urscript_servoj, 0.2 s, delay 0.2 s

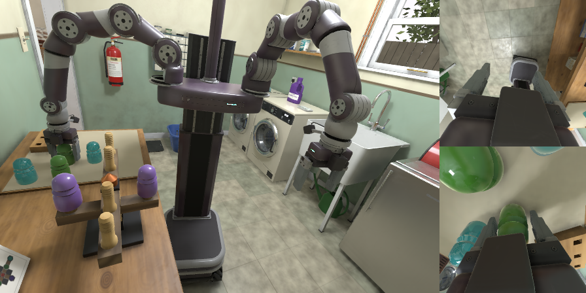R joints 83 60 34 73 1 14 -83, 111 -577 842, 0 0 -100, -1 -100 0, 72. L joints 8 36 32 71 0 41 -8, 515 250 1039, 0 0 -100, 0 -100 0, 94. Torso joints 864. Base. Camera 915 -133 1351, -87 21 -45, 16 98 15
servoj([1.4453, 1.0477, 0.5914, 1.2671, 0.0164, 0.2367, -1.4542]) # right
rq_move(59) # right
servoj([0.1378, 0.6306, 0.5527, 1.2391, 0.0008, 0.7201, -0.1385]) # left
rq_move(0) # left
set_torso([0.864])
set_base([0.000, 0.000, 0.0000])

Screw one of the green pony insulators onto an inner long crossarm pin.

servoj([1.4434, 1.0476, 0.5917, 1.2676, 0.0117, 0.2363, -1.4476]) # right
rq_move(167) # right
set_base([0.000, 0.000, -0.0002])
